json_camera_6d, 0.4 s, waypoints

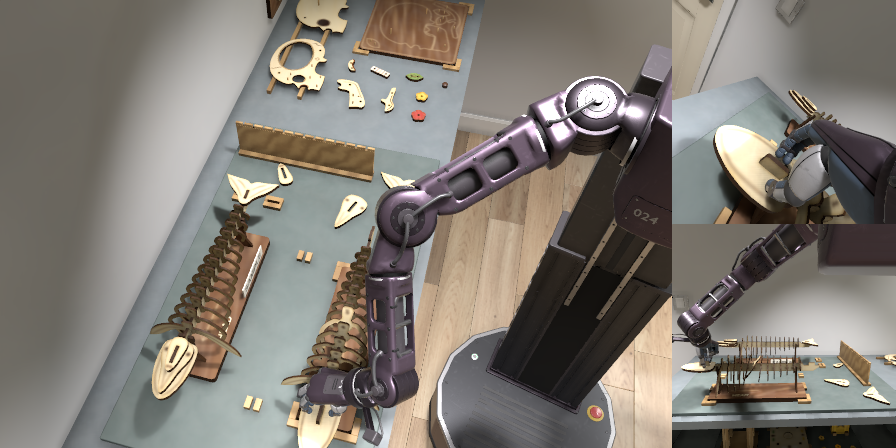R -27 329 1164, -11 55 83, -96 -28 6, 27, tips 13 19 104, 20 59 105, 6 59 105, -9 35 54, -18 33 49. Base. Camera 1289, 0 -58 -81
{"arm": {"position": [-0.027, 0.329, 1.164], "rotation": [-0.260, 0.786, -0.561, -0.959, -0.277, 0.057], "gripper": 0.027, "thumb": [0.013, 0.019, 0.104], "index": [0.020, 0.059, 0.105], "middle": [0.006, 0.059, 0.105], "ring": [-0.009, 0.035, 0.054], "little": [-0.018, 0.033, 0.049]}, "base": [0.000, 0.000, 0.000]}

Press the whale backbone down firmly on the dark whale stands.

{"arm": {"position": [-0.027, 0.332, 1.161], "rotation": [-0.261, 0.788, -0.558, -0.965, -0.217, 0.145], "gripper": 0.026, "thumb": [0.013, 0.020, 0.104], "index": [0.020, 0.058, 0.105], "middle": [0.006, 0.059, 0.105], "ring": [-0.009, 0.034, 0.055], "little": [-0.018, 0.033, 0.050]}, "base": [0.000, 0.000, 0.000]}
